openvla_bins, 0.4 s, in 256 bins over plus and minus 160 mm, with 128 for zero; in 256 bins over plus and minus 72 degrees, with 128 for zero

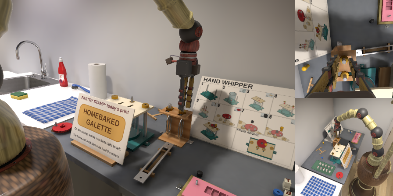R 147 23 767, -3 95 32, -58 24 -78, 29. Base. Camera 448, 3 -94 -33

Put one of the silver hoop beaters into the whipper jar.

127 132 129 128 127 128 16 128 128 128
